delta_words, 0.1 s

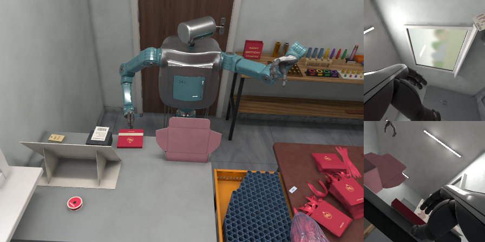R -254 1248 1414, 14 31 -94, 4 -95 -31, 39, tips 15 20 125, 21 73 126, 4 74 125. L 453 684 1112, -14 53 -83, 77 59 25, 65, tips 15 -7 124, 21 -87 126, 4 -87 126. Base. Camera 2041, 3 64 77, 100 -5 0

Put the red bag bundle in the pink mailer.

R right 3 down 1 near 16 cw 2 close 10t500504500i500494500m500494500 L right 0 close 1t500500500i500500500m500500500 B500500500
